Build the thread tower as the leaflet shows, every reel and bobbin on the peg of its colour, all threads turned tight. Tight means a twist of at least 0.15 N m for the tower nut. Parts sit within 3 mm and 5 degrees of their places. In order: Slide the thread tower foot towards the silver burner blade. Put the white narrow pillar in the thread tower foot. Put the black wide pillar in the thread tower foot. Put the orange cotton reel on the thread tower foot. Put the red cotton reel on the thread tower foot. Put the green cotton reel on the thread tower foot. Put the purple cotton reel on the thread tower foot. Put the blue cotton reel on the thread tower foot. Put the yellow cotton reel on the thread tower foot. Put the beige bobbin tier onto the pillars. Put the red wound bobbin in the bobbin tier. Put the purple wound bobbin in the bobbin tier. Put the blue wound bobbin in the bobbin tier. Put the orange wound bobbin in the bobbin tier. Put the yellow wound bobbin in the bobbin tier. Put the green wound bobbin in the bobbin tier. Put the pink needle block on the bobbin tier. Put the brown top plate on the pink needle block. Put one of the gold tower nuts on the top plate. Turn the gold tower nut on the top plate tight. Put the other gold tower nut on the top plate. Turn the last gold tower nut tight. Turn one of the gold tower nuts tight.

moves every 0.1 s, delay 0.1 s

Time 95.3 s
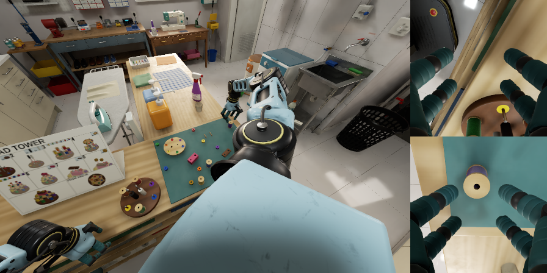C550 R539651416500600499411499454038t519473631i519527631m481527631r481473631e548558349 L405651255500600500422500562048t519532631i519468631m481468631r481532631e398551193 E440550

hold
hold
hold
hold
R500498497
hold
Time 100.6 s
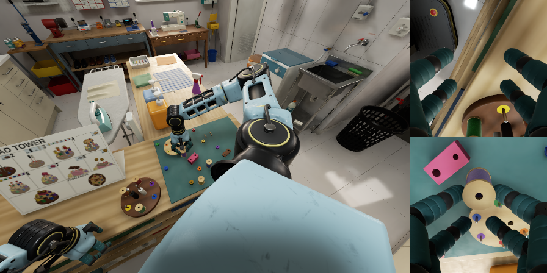C550 R468645350500600501404500473024t519480631i519520631m481515630r481484630e537556353 L406651256500600500422500562048t519532631i519468631m481468631r481532631e398551194 E440550

R449493451500504501500
R449494450500504501500
R450495450499504501500
R450498450499504501500
R455502456500504501500e445507484
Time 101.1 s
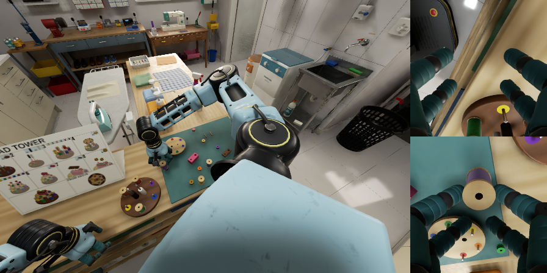C550 R447642331501600501402501479024t519480631i519520631m481515630r481484630e514558353 L406651256500600500422500562048t519532631i519468631m481468631r481532631e398551194 E440550

R465507466e455507484
R478509477500502501500
R490507488
hold
hold
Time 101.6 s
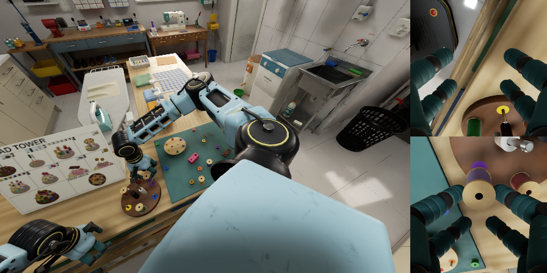C550 R434645318500600501401500483024t519480631i519520631m481515630r481484630e498561348 L406652256501600500422500562048t519532631i519468631m481468631r481532631e399551194 E440550

hold
hold
hold
hold
R501499500
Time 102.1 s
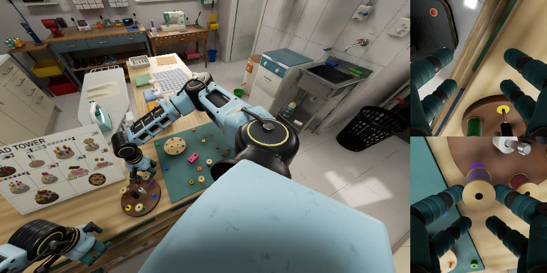C550 R433645317500600500401500483024t519480631i519520631m481515630r481484630e498561348 L406652256501600500422500562048t519532631i519468631m481468631r481532631e398551194 E440550

R502499501
hold
hold
R501500499
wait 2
R501504499500500499500
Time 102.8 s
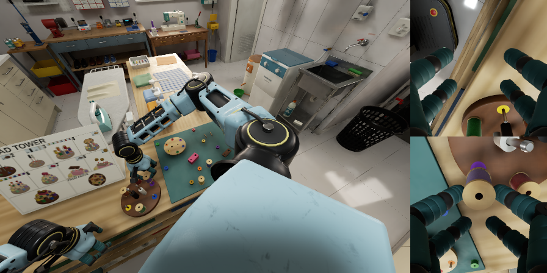C550 R433645318500600500401500483024t519480631i519520631m481515630r481484630e498561348 L406652256500600500422500562048t519532631i519468631m481468631r481532631e398551194 E440550

R501508499
R501511499
R501512499
R501516499
R501520499
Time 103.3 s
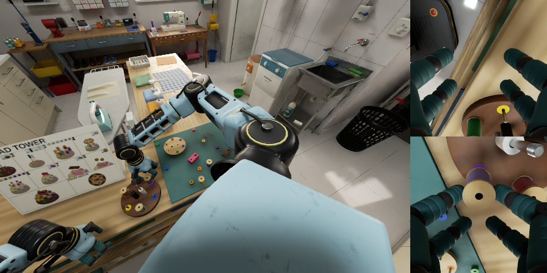C550 R434649318501600500401501483024t519480631i519520631m481515630r481484630e497563347 L406652256500600500422500562048t519532631i519468631m481468631r481532631e398551194 E440550

R501520499
R501516499
R501509499
hold
hold
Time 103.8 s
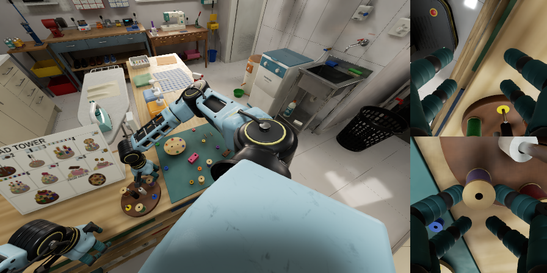C550 R434656318501600500401501483024t519480631i519520631m481515630r481484630e496567346 L406652256500600500422500562048t519532631i519468631m481468631r481532631e398551194 E440550

hold
Rt500502500i500496499
Rt500499500i500499500
Rt500498500i500502500m500502500r500498500
Rt500496500i500505500m500505500r500495500
Rt500493500i500508500m500509501r500491501
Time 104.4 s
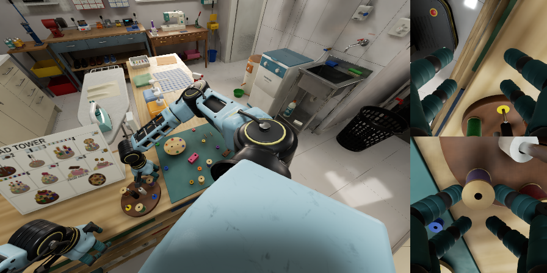C550 R434656318501600500401501483026t519479631i519521632m481516630r481484630e496567346 L406652256500600500422500562048t519532631i519468631m481468631r481532631e398551194 E440550

R501498499t500495500i500506500m500509501r500491501
R501489499i500503500m500507501
R502477500r500496500
R512466503500504500500e514482510
R524462507499509500500m500502500
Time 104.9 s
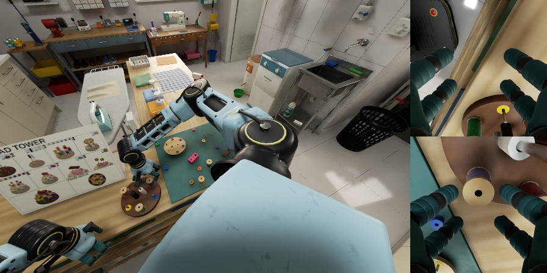C550 R434653318501600500401501483039t519473631i519528632m481525631r481475631e497566347 L406652256501600500422501562048t519532631i519468631m481468631r481532631e399551194 E440550

R541470512499516500500
R553484516500521500500m500501500
R562497519500524500500
R565504520500525499500
R566507520500525499500
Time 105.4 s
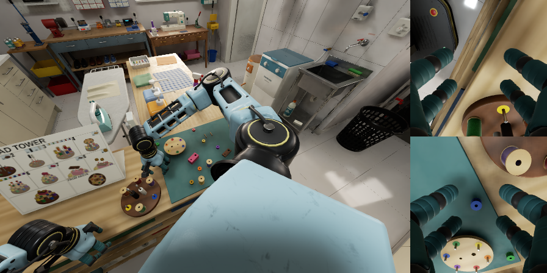C550 R449643323499600500400499504039t519473631i519528632m481527631r481474631e514559353 L406651256501600500422501562048t519532631i519468631m481468631r481532631e398551194 E440550

R566508520500525499500
R565509520500525499500
R565509520500525499500
R565509519500526499500
R565509519500526499500
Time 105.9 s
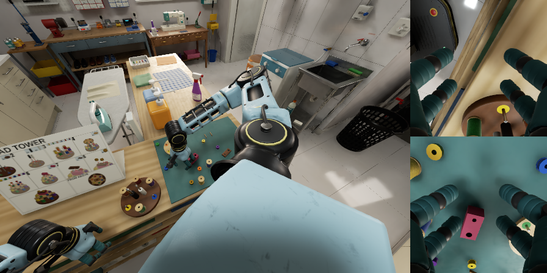C550 R475646332500600500408500539039t519473631i519528632m481527631r481474631e541558352 L406651256501600500422501562048t519532631i519468631m481468631r481532631e398551194 E440550

R565509519500525499500
R563508519500524500500e553487469
R554507516500521500500e543489472
R542505512500517500500e532492477
R526503507501510499500
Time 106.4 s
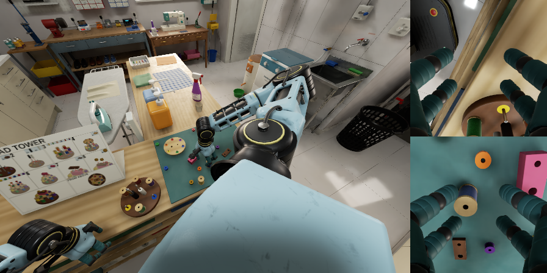C550 R501650340499600499427500568039t519473631i519528632m481527631r481474631e565553342 L405651256501600500422501562048t519532631i519468631m481468631r481532631e398551194 E440550

hold
hold
hold
hold
R501499499500500500500
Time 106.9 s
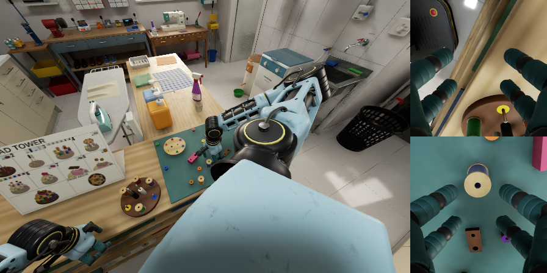C550 R507651343500600500433500575039t519473631i519528632m481527631r481474631e569552338 L405651256501600500422501562048t519532631i519468631m481468631r481532631e398551194 E440550

hold
hold
R501506498
R501514498
R501519498
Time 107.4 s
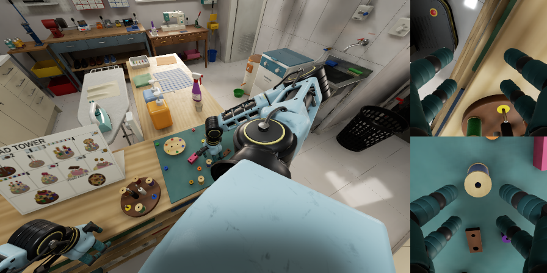C550 R507652343500600500434500575039t519473631i519528632m481527631r481474631e569552338 L405651256500600500422500562048t519532631i519468631m481468631r481532631e398551194 E440550

R500519499
R501513499
hold
hold
Rt500506500i500494500m500495500r500504501
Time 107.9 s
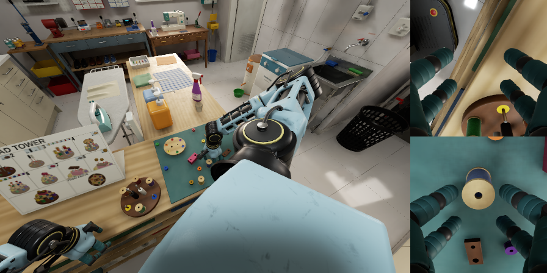C550 R508658342500600500433501575039t519473631i519528632m481527631r481474631e566553341 L405651256500600500422501562048t519532631i519468631m481468631r481532631e398551194 E440550

hold
Rt500506500i500494499m500495500r500504500
Rt500504500i500494500m500495500r500506500
Rt500503499i500495499m500496499r500505499
Rt500508497i500488496m500489496r500512496
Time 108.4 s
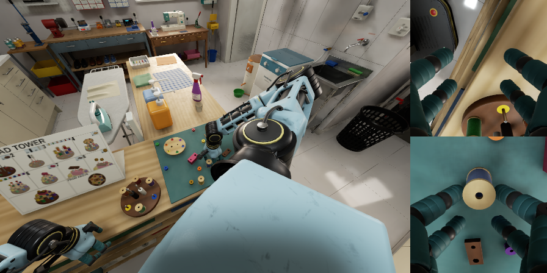C550 R508658343500600500433500575026t519479631i519522632m481521631r481479631e565553341 L405651256500600500422500562048t519532631i519468631m481468631r481532631e398551194 E440550

Rt500512496i500481493m500484494r500517494
Rt500511496r500514494
Rt500512497r500509497
Rt500510497i500485495m500498500r500501500
Rt500508498i500487496m500502502r500497502
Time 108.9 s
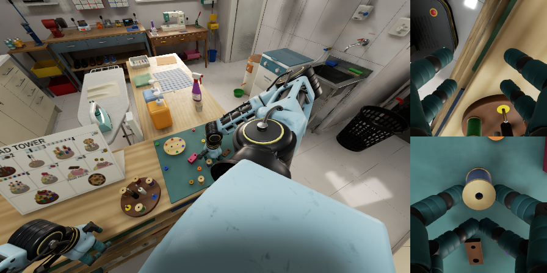C550 R508658343500600500433500575023t519481631i519520631m481507626r481494626e565553341 L405651256500600500422500562048t519532631i519468631m481468631r481532631e398551194 E440550

Rt500506498i500490497m500505502r500495502
Rt500504499i500492498m500506502r500493502
Rt500503499i500494498m500507502r500493502
Ri500495499m500506502r500494502
R500499498i500494498m500503501r500497501
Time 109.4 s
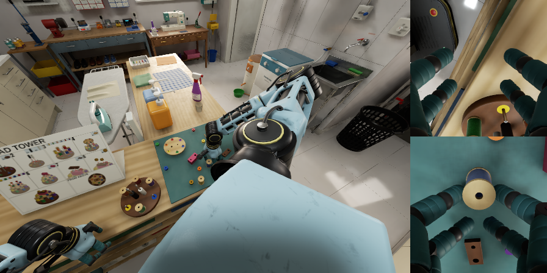C550 R508658343500600500433500575024t519480631i519521631m481514629r481487629e565553341 L405651256500600500422500562048t519532631i519468631m481468631r481532631e398551194 E440550

Rt500506499i500491498m500498500r500502500
Rt500507498i500489496m500496498r500505498
Ri500488496m500495498
Rt500506498i500489497m500498499r500502499
Rt500505499i500491498m500501501r500499501
Ri500492498m500503501r500497501
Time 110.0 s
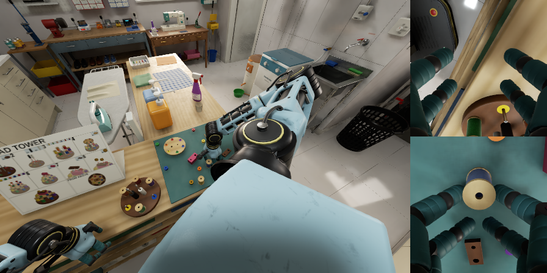C550 R507658342500600500433500575024t519481631i519520631m481512628r481489628e565553341 L405651256500600500422500562048t519532631i519468631m481468631r481532631e398551194 E440550

R499494498t500504499i500493498m500503501r500497501
R498484497t500504499i500494498m500503501r500497501
R488475491t500503499i500495498m500503501r500497501
R473471481500501500500m500503501r500497501
R458474470
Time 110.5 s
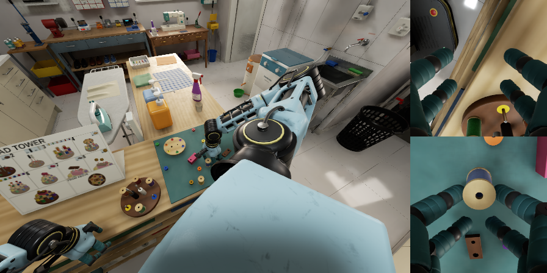C550 R505653341500600500434500575024t519480631i519521631m481515630r481485630e567552340 L405651256500600500422500562048t519532631i519468631m481468631r481532631e398551194 E440550

R448481464500502500500t500504499i500492498m500499500r500501500
R442488461t500506498i500490497m500496499r500504499
R440493460500502500500t500507498i500489497m500495498r500505498
R441495460e427514524
R441496459500502501500t500506498i500490497m500499499r500501499e423511518
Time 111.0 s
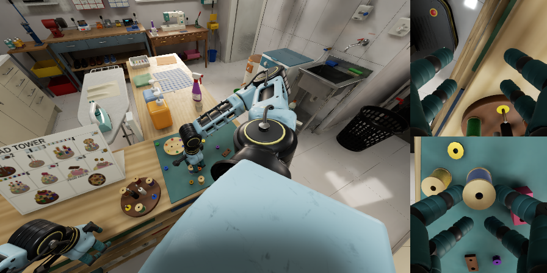C550 R484647327501600500435501576024t519481631i519520631m481513629r481487629e551557349 L405651256500600500422501562048t519532631i519468631m481468631r481532631e398551194 E440550

R442496459t500505499i500491498m500501501e423509511
R442496459500502501500r500498501e422509503
R441497459i500492498
R440497459500502501500t500505499m500501500
R446497463t500504499i500493498m500502500r500498501
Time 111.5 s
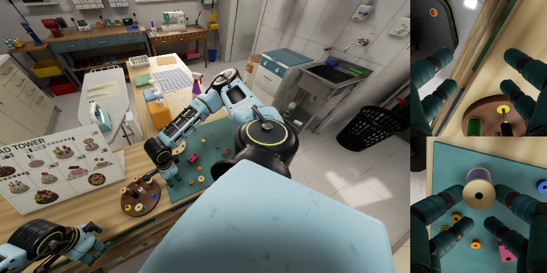C550 R460646311501600500437500578024t519481631i519521631m481514629r481487629e519561354 L406651256500600500422500562048t519532631i519468631m481468631r481532631e398551194 E440550

R456497469t500503499i500495499m500503501r500497501
R471497478i500496499m500504501r500496501
R485498488t500502499
R495499495
Rt500504499i500493498m500498500r500502500
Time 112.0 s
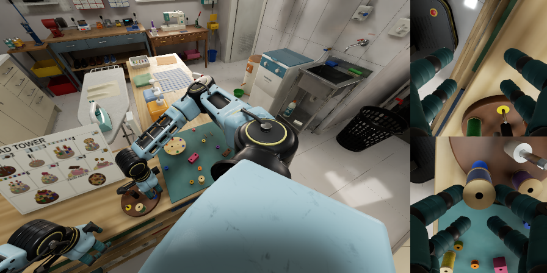C550 R445645301500600500438500579025t519480631i519521631m481517630r481483630e500564348 L406651256500600500422500562048t519532631i519468631m481468631r481532631e399551194 E440550

Rt500507498i500489496m500494498r500506498
Rt500509497i500486495m500492497r500508497
Rt500508498i500487496m500494498r500506498
Rt500507498i500489497m500498499r500502499
R501500500500501500500t500506498i500490497m500501500r500499500
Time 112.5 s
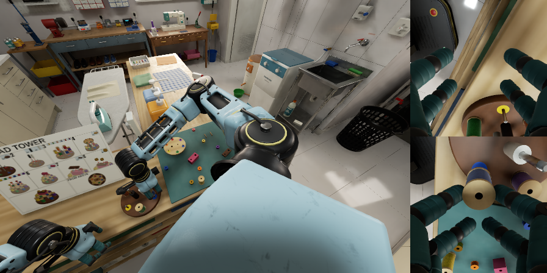C550 R445645301500600500438500578023t519481631i519520631m481511628r481490628e499564348 L406651256501600500422500562048t519532631i519468631m481468631r481532631e398551194 E440550

Rt500505499i500492498m500503501r500497501
Rt500504499i500493498m500504502r500496502
R501500500
hold
Rr500498500
Rt500504499i500494498m500502500r500498500
Rt500503499
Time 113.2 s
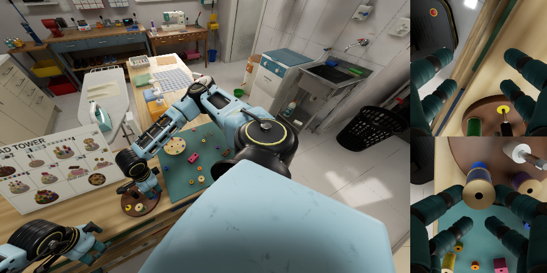C550 R445645301500600500439500579024t519480631i519521631m481515630r481485630e500564348 L406651256500600500422500562048t519532631i519468631m481468631r481532631e398551194 E440550

R501503499
R501507499t500505499i500492498m500499500r500501500
R501511499t500507498i500490497m500496499r500504499
R501513499t500508497i500488496m500494498r500506498e497503498
R501517499t500507498r500504499
R501520499t500506498i500490497m500499499r500501499
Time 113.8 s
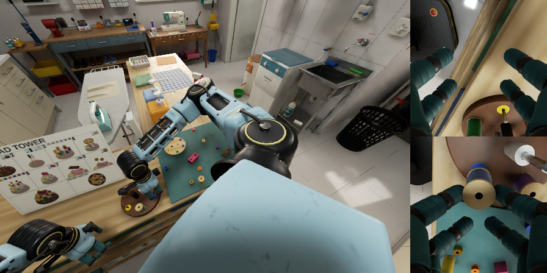C550 R445648301500600500439500579023t519481631i519520631m481513629r481487629e499566348 L406651256500600500422500562048t519532631i519468631m481468631r481532631e398551194 E440550

R501519499t500505499m500502501r500499501
R501516500t500504499i500492498m500503501r500497501
Rm500503501
Ri500493498
R501501499t500504499r500498500
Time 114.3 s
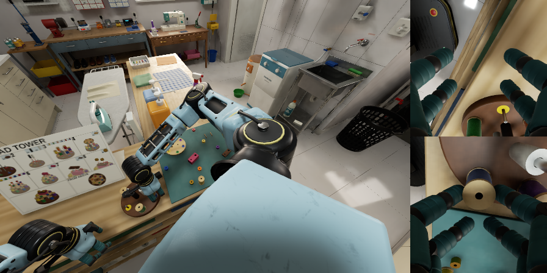C550 R445655301500600500439500579024t519481631i519521631m481513629r481487629e498569346 L406652256500600500422500562048t519532631i519468631m481468631r481532631e398551194 E440550

hold
Ri500492498r500499500
Rt500505499i500491498m500499500r500501500
Rt500503499i500495499r500501500
Rt500500499i500501500m500500499r500501500
Rt500498500i500502500m500503500r500497500
Rt500496500i500504500m500505500r500495500
Rt500493501i500507500m500510502r500490501
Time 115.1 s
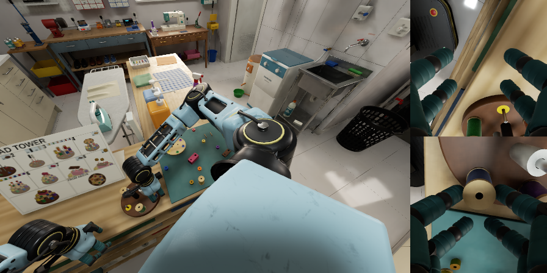C550 R445656301500600500439500579026t519479631i519522631m481514629r481486629e498569346 L406652256500600500422500562048t519532631i519468631m481468631r481532631e398551194 E440550

Rt500494500i500505499m500510501r500490501
R501494499i500503500m500508502
R501485499m500505501r500495501
R505473501500497500500m500503501r500497501
R512464505500493500500
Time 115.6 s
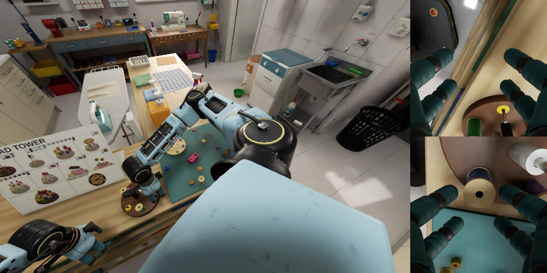C550 R445654301500600500439500579039t519473631i519527631m481525631r481475630e498568347 L406652256500600500422500562048t519532631i519468631m481468631r481532631e398551194 E440550

R527466510500485500500
R543478516500476500500m500501500e541481516
R555492521500469500500e553485515
R562504524500465500500e560489511
R564509524500464499500e566492507
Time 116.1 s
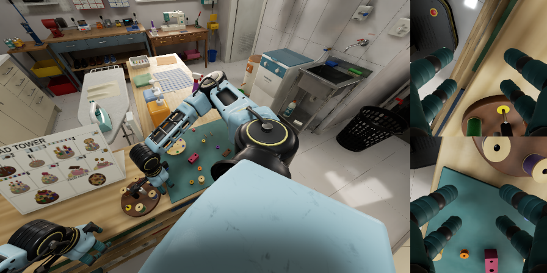C550 R456644306499600500422499563039t519472631i519528631m481527631r481474631e511561352 L406651256501600500422501562048t519532631i519468631m481468631r481532631e398551194 E440550

R564513524500464499500e568494501
R563513523500464499500e569494495
R563513523500464499500
R556511520500468499500
R545509516501475499500
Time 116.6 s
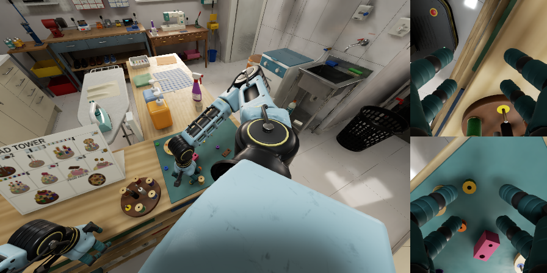C550 R481648316499600499401499517039t519472631i519528631m481527631r481473631e540558353 L406651256501600500422501562048t519532631i519468631m481468631r481532631e398551194 E440550

R530506510501483499500
R515503505
hold
hold
hold
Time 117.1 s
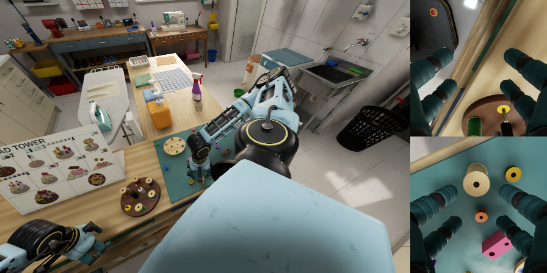C550 R493651321500600500400500493039t519472631i519528631m481527631r481473631e553557348 L405651256500600500422500562048t519532631i519468631m481468631r481532631e398551194 E440550

hold
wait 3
R500499498
hold
hold
hold
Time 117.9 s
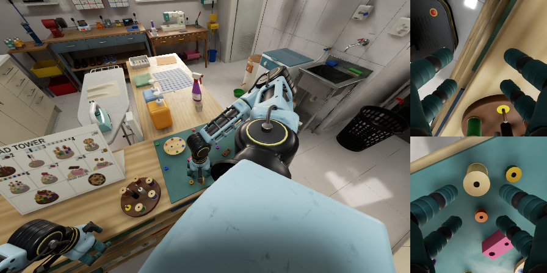C550 R493651321500600500400500493039t519472631i519528631m481527631r481473631e553557348 L405651256500600500422501562048t519532631i519468631m481468631r481532631e398551194 E440550

R502503499
R502507499
R502514499
R501518499
R501518499
R500513499
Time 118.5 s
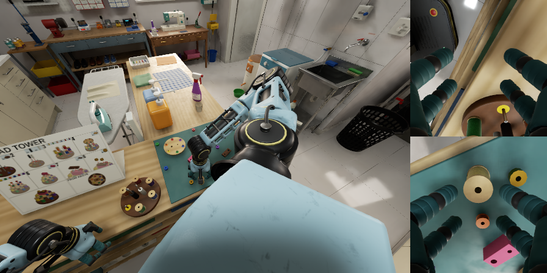C550 R494655321500600500400500493039t519472631i519528631m481527631r481473631e551558349 L405651256500600500422500562048t519532631i519468631m481468631r481532631e398551194 E440550

R501508498
hold
hold
Rt500505500i500494500m500495500r500505500
hold
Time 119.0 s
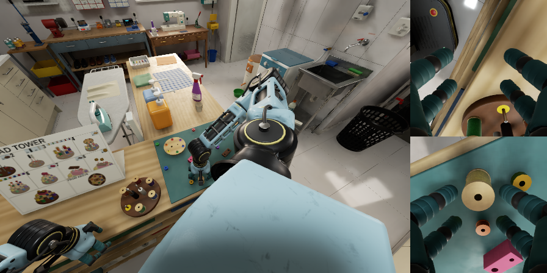C550 R494658321500600500400500493039t519473631i519527631m481527631r481474631e549559350 L406651256500600500422500562048t519532631i519468631m481468631r481532631e398551194 E440550

Rt500505500i500494500m500495500r500505500
Rt500505500i500495500m500495500r500505500
Rt500501499i500497499m500497499r500502499
Rt500506498i500490497m500491497r500509497
Rt500510497i500483494m500485495r500515495
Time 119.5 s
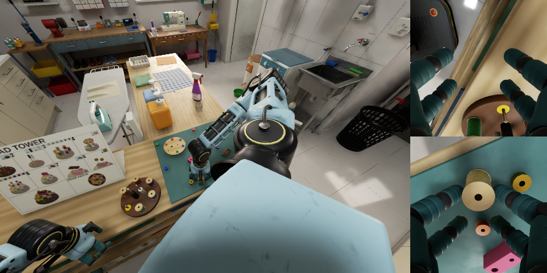C550 R494658321500600500400500493026t519479631i519521631m481520631r481480631e549559350 L405651256500600500422500562048t519532631i519468631m481468631r481532631e398551194 E440550

Rt500513496i500480492m500482493r500518493
Rm500487495r500513495
Rt500513496
Rt500511497i500483494m500497500r500503500
Rt500510497i500484494m500499500r500501500
Rt500509497i500486495m500500501r500500501
Rt500508498i500488496m500501500r500499500
Rt500507499i500489497m500502501r500498501
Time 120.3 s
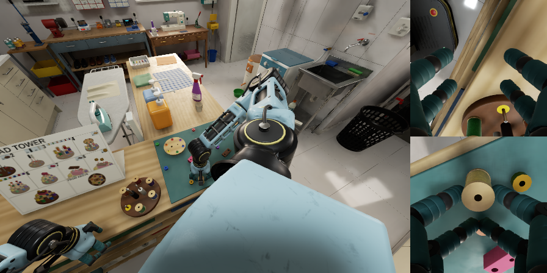C550 R494658321500600500400500493023t519480630i519519631m481507627r481493627e549559350 L405651256500600500422500562048t519532631i519468631m481468631r481532631e398551194 E440550

R500494499t500505499i500491497m500504501r500496501
R498484498500499500500i500491498
R489472494500494501500t500504499i500493498m500505502r500495502
R475463488500485501500i500494499m500504502r500496502
R460462482500477500500
